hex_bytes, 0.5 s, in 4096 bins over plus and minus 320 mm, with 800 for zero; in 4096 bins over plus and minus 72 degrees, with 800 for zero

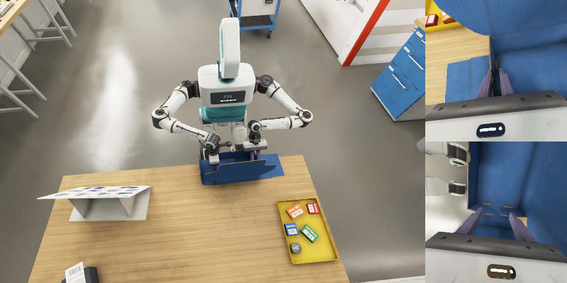R -20 1071 532, 0 100 0, 12 0 -99, 79. L 232 1136 549, 8 80 -59, -99 2 -11, 18. Base. Camera 1960, -2 84 54, 100 2 0

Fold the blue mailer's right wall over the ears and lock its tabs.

80081580080080080061E8277F08057FD7EA7EFDB0800800800
